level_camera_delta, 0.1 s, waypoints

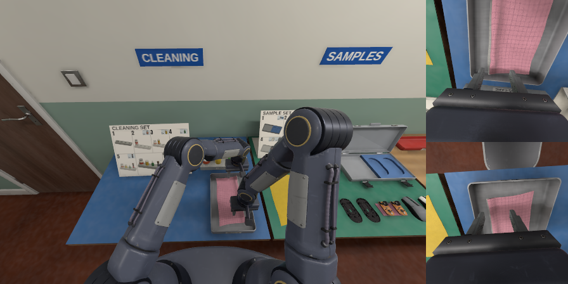R 127 736 276, 0 100 0, -100 0 -6, 56. L 117 736 469, 0 100 0, -100 0 -6, 56. Base. Camera 805, 0 71 70, 100 0 0

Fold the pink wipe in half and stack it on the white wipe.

R500435500500500501500 L500434500499500500500 B500499500
